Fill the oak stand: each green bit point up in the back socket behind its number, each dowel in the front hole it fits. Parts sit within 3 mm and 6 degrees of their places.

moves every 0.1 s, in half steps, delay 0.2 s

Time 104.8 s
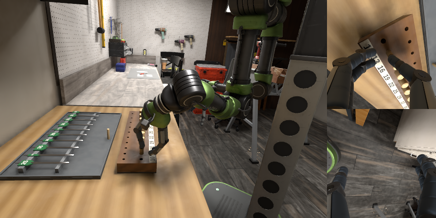C519 R567620558472593526456464582126t500425646i512574647m488574647e639552502 L492576378483598507412481543022t500521646i512482647m488482646e575552424

hold
hold
hold
L497490504t500497499i500502500m500501500
L488476512499498496500
L467468531499500496500i500501500
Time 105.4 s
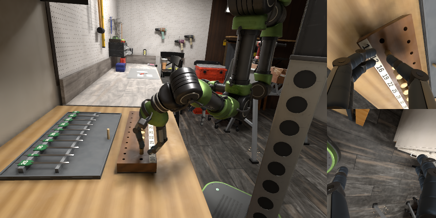C519 R566620558473593526456464582126t500425646i512574647m488574647e639552502 L491576378485599507411483543019t500518646i512482647m488482646e574552423

L443468554497504493500t500501500
L422480573497506491500t500502500
L409488587498506489500
L402496592495504491500
L400498595495504491500
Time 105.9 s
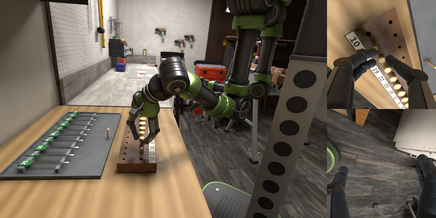C519 R566619558473593526456464582126t500425646i512574647m488574647e639552502 L484571385489599506411488545016t500516646i512483647m488483646e571552419

L400502595495502493500
L402502594495500493500
L409508589495496493500
L421512578497496493500
L440520559497496495500
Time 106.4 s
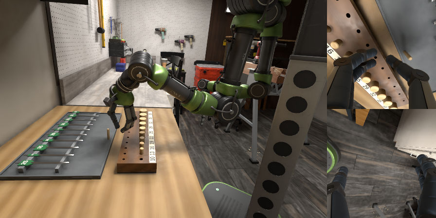C519 R566620558473593526456464582126t500425646i512574647m488574647e639552502 L464571404496600502412496547017t500517646i512483647m488483646e558552414

L461524538498496498500
L480520521
hold
hold
hold
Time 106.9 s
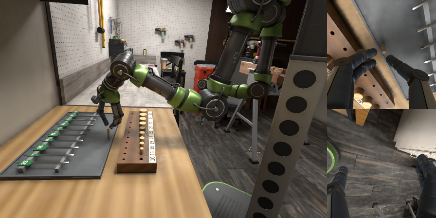C519 R566620558473593526456464582126t500425646i512574647m488574647e639552502 L452575416500600500410500544017t500517646i512483647m488483646e548550415

hold
L502514498
L503526496500498500500
L503532496
L502528498
hold
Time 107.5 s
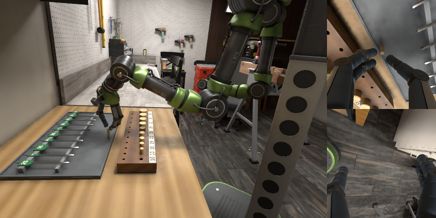C519 R566620558473593526456464582126t500425646i512574647m488574647e639552502 L451578416500600500410500544017t500517646i512483647m488483646e548550415

L502508500
hold
hold
hold
Lt500495500i500504500m500504500
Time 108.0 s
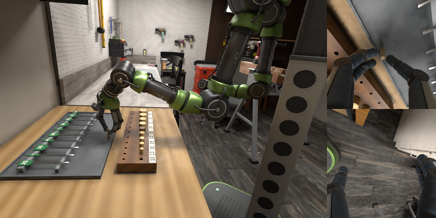C519 R566620558473593526456464582126t500425646i512574647m488574647e639552502 L451582416500600500410500543017t500517646i512483647m488483646e550550415

Li500505500
Lt500495500i500505500m500504500
Lt500494500i500505500m500504500
Lt500495500i500505500m500504500
Lt500497500i500503500m500505500
Lt500500499i500500499m500505500
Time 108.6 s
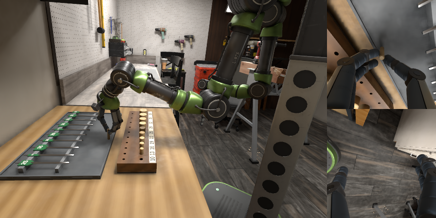C519 R566620558473593526456464582126t500425646i512574647m488574647e639552502 L451582416500600500410500543007t500511646i512488647m488487646e550551415

Lm500505500
Lt500498499i500502499m500502500
Lt500495499i500505499m500501499
L502496500t500494499i500506499m500501499
L502480498t500495498i500506498
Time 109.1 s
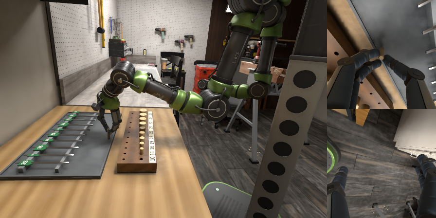C519 R566620558473593526456464582126t500425646i512574647m488574647e639552502 L451582416500600500410500543002t500510645i512488647m488494647e550551415

L507462495
L522446475
L544442450498500500500t500497499
L567452424496500497500
L584466406496498497500
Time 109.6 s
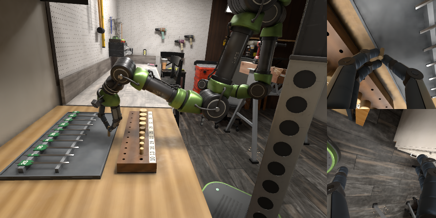C519 R566620558473593526456464582126t500425646i512574647m488574647e639552502 L452577415500600500410500543000t500508645i512488647m488494646e549550415

L593480397497494495500
L596488394497492495500
L598492394495488495500
L596494394495488495500
L591496399497486495500
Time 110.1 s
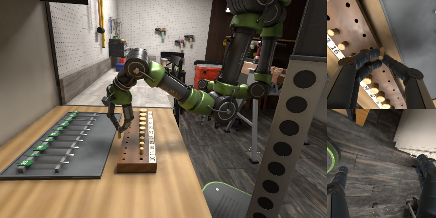C519 R566620558473593526456464582126t500425646i512574647m488574647e639552502 L467570397501600498409502541000t500509645i512489647m488494646e557552414

L584500408497486495500
L564510431
L544518454496494497500
L524516476
hold
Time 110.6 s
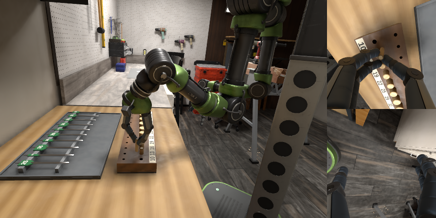C519 R566620558473593526456464582126t500425646i512574647m488574647e639552502 L485570377504600496406505533000t500509645i512489647m488494646e564552415

L505504497
hold
hold
hold
L500500500498500498500
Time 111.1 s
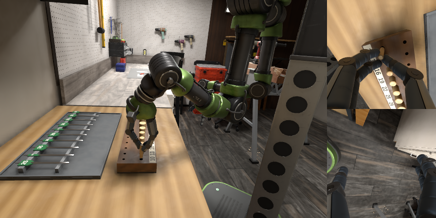C519 R566620558473593526456464582126t500425646i512574647m488574647e639552502 L488573374505600495405506532000t500509645i512489647m488494646e566552415

L500504502496500497500
L500506502
L502508502498500498500
L502508500
L502508498
hold
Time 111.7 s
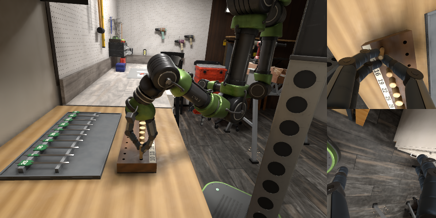C519 R566620558473593526456464582126t500425646i512574647m488574647e639552502 L487574374506600494406508532000t500509645i512489647m488494646e566552415

hold
hold
Lt500498500i500503499
Lt500499500i500500501
Lt500502500i500498500m500498500
Lt500503500i500497500m500497500
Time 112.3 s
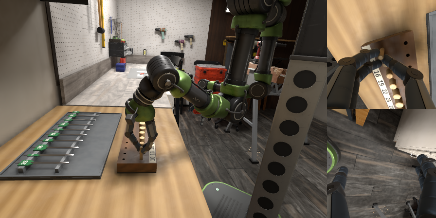C519 R566620558473593526456464582126t500425646i512574647m488574647e639552502 L487575374507600494406509532000t500509646i512489647m488494646e566552416

Lt500504499i500496499m500495500
Lt500508499i500494499m500491500
Lt500507500i500497500m500492501
Li500499500m500494501
hold
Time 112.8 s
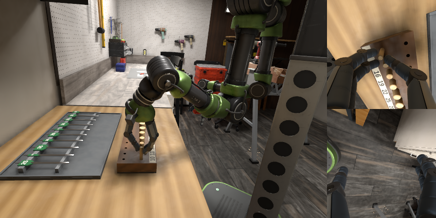C519 R566620558473593526456464582126t500425646i512574647m488574647e639552502 L487575374507600494406509532013t500515645i512483647m488488646e566552416

hold
L502492500502500502500m500499500
L502482500503502507500
L507472497508502515500
L513466492512502524500
L523472485516500529500
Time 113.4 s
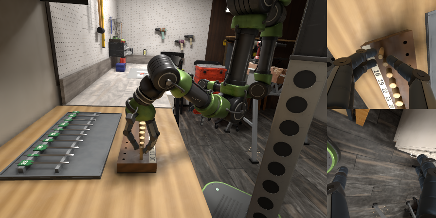C519 R566620558473593526456464582126t500425646i512574647m488574647e639552502 L487573374505600495406507532018t500518645i512483647m488484646e566552416

L531482481515498531500
L529496480512498524500
L520506487508498515500
L511514494
L509520497
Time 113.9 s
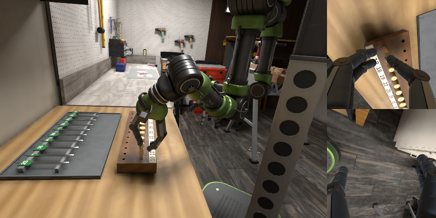C519 R566620558473593526456464582126t500425646i512574647m488574647e639552502 L491569371487599504406486532018t500518645i512483647m488483646e570552419

L508524499
L510530500
L508538501
L506546501
L504554501
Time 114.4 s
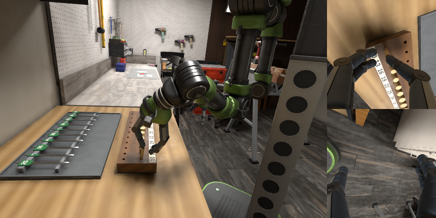C519 R567620558473593526456464582126t500425646i512574647m488574647e639552502 L492571371483598505407483531017t500517644i512483647m488483646e572552421

L500550498t500501502
L503530496
L506518499
L506510499t500494499
hold
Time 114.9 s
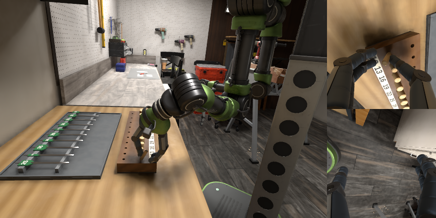C519 R566620558473593526456464582126t500425646i512574647m488574647e639552502 L492579371485599505406484531023t500523647i512483647m488483646e574552423

L504508499t500491498
Lt500489497
L502496498t500493498
L498482498t500495498
L496476499
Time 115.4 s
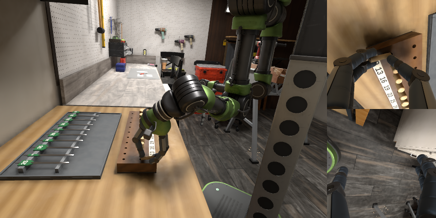C519 R566620558473593526456464582126t500425646i512574647m488574647e639552502 L493580371485599505406484531018t500518646i512483647m488483646e574552423

L496478499i500500499
Lt500502500
Lt500503501
Lt500503501
Lt500502501
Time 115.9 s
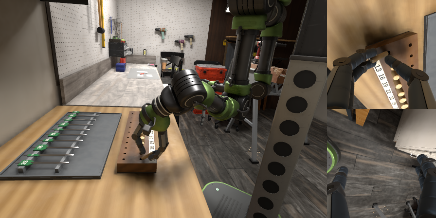C519 R566620558473593526456464582126t500425646i512574647m488574647e639552502 L492577371485599505406484531015t500515644i512483646m488483646e573552422

hold
L500498500
L498498502500500498500
L494496501499500496500
L491494503
L491494503497500495500i500500501
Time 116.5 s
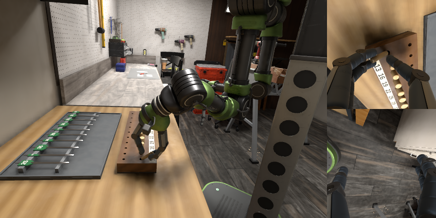C519 R566620558473593526456464582126t500425646i512574647m488574647e639552502 L492577371485599505406485531018t500518646i512483646m488483646e573552422

L491494503499500494500
L491494503497500493500
L491494503499500494500
L491494505497500493500
L491494503
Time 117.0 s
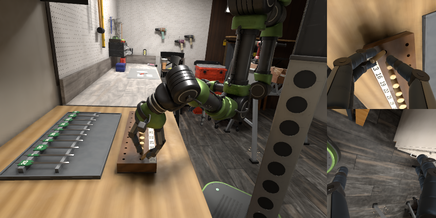C519 R566620558473593526456464582126t500425646i512574647m488574647e639552502 L490576372489599504406489531018t500518646i512483647m488483646e571552420

L493496503499500494500
L493496503499500496500
hold
hold
hold
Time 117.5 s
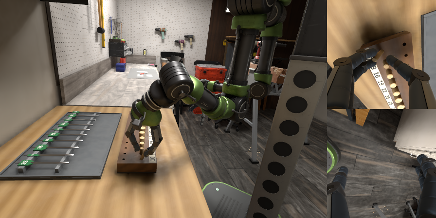C519 R566620558473593526456464582126t500425646i512574647m488574647e639552502 L488575372494600502405493532018t500518646i512483647m488483646e569552418

L498498500500500500500
L496498501498500498500i500501499
L494496501499500496500
L493496503499500494500
L491496503499500494500
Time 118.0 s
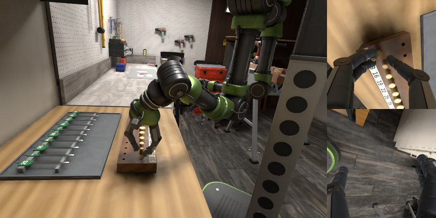C519 R566620558473593526456464582126t500425646i512574647m488574647e639552502 L487575373495600502405495531018t500518646i512483647m488483647e569552417

L491498503m500501500
L491498503499500496500
L493498503499500496500
L495498503
L496498501
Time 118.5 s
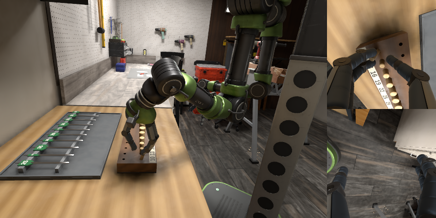C519 R566620558473593526456464582126t500425646i512574647m488574647e639552502 L486574373499600501405498531018t500518646i512483646m488482647e566552416

Lm500502500
hold
L500500500
Li500501500
Lm500501499
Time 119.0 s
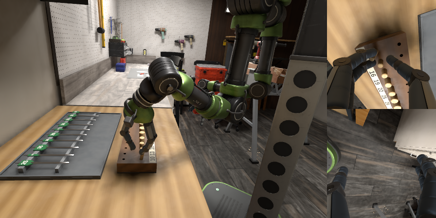C519 R566620558473593526456464582126t500425646i512574647m488574647e639552502 L485574373500600500405500531018t500518646i512483646m488483647e565552415

hold
hold
Lm500502500
hold
L502498500
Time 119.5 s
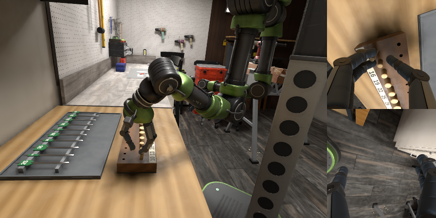C519 R566620558473593526456464582126t500425646i512574647m488574647e639552502 L484574373500600500405500531017t500518646i512483646m488484647e565552415

hold
Lm500501500
hold
hold
hold
hold
Li500498500
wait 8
Li500486500
Li500487500
Li500487499
Li500492500m500501500
Li500499500
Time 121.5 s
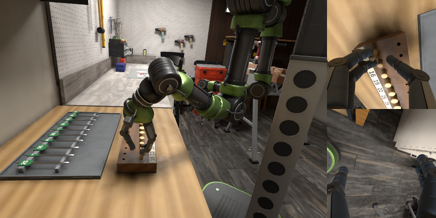C519 R566620558473593526456464582126t500425646i512574647m488574647e639552502 L484574374500600501405500531022t500518646i512474646m488485647e565552415

Li500503501m500501500
hold
Lm500502500
L502498500t500509500i500504500m500487500
L502496500i500503500m500485499
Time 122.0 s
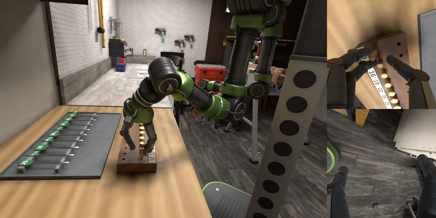C519 R566620558473593526456464582126t500425646i512574647m488574647e639552502 L484574374500600500405500531023t500518646i512470647m488485647e565552415

L504488501m500484499
L504476501500500502500m500493499
L513470496501502506500m500501500
L528476490502500511500t500501500
L545486485506500515500
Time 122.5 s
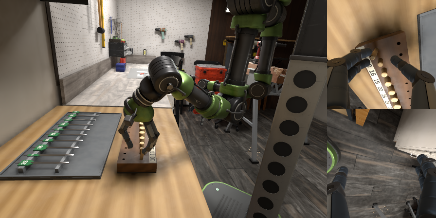C519 R566620558473593526456464582126t500425646i512574647m488574647e639552502 L485573374500600500405499531037t500526646i512474647m488470646e565552415

L555494483506498515500
L553498482505500517500
L547506485506500515500
L534508489504500513500
hold
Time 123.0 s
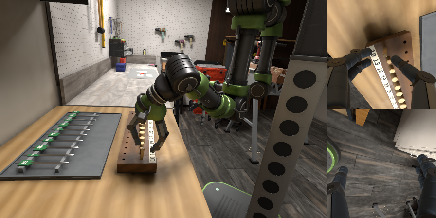C519 R566620558473593526456464582126t500425646i512574647m488574647e639552502 L492570371490599503405490531037t500527646i512474647m488473646e570552419

hold
L504500499
hold
hold
L502502498
L502506498
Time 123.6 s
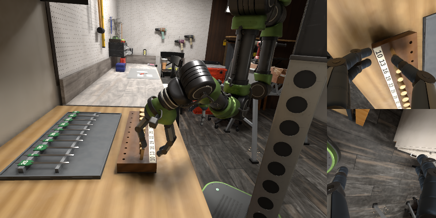C519 R566620558473593526456464582126t500425646i512574647m488574647e639552502 L496571370485599505406484531037t500527646i512474647m488474646e572552422

L502508498
L502510500
L500508500
L498510502
L496510501
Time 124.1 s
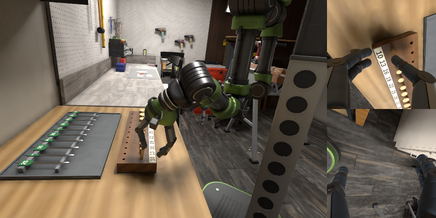C519 R567620558473593526456464582126t500425646i512574647m488574647e639552502 L496572370484599505406484531037t500527645i512474647m488474646e573552422

L493510503
L493510503
L493510503
hold
Lt500503502
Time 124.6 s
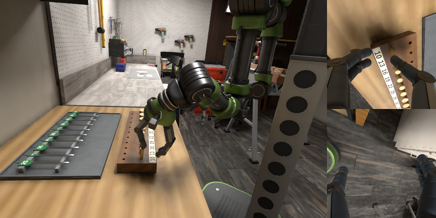C519 R567620558473593526456464582126t500425646i512574647m488574647e639552502 L495572370484599505406483531035t500525645i512474647m488474646e573552422

hold
Lt500504502
hold
hold
hold
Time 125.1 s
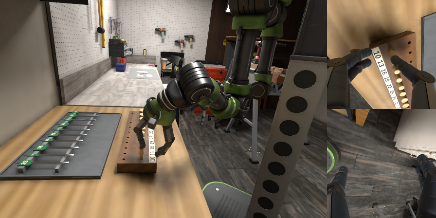C519 R567620558473593526456464582126t500425646i512574647m488574647e639552502 L495572370484598505406483531036t500527646i512474647m488474646e573552422

hold
L500506500
L500502500
L500498500
L500496500
L498496500t500501500
hold
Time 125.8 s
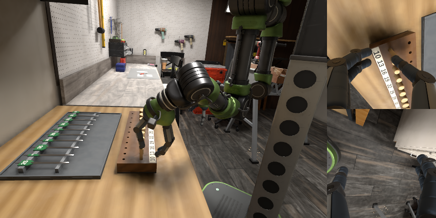C519 R567620558473593526456464582126t500425646i512574647m488574647e639552502 L495572370484599505406483531037t500528646i512474647m488474646e572552422

L500500500t500499499
L500504500
L500508500
L500512500t500499500
L502514500
